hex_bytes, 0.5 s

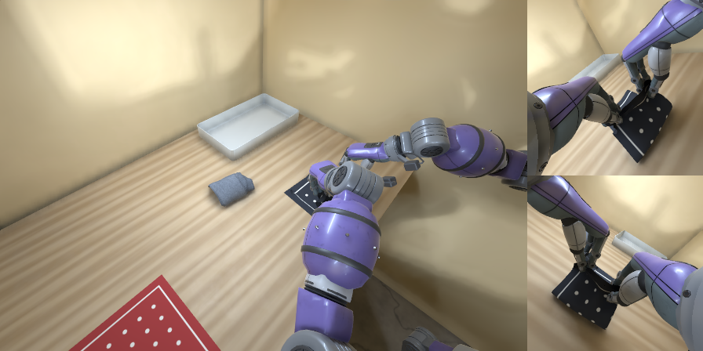R 247 498 470, -19 98 -4, -80 -13 59, 0, tips 16 36 125, 23 49 125, 4 49 127, -13 47 122. L 177 497 422, 10 98 17, 29 13 -95, 0, tips 16 -42 126, 24 -52 126, 4 -49 127, -13 -47 122. Base. Camera 596, 1 72 69, 100 -2 0

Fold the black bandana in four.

6AAAD2A49B568B9865FFF8008008008008008008008008008008008006704B9A504AB8D079FFEC800800800800800800800800800800800800800800800
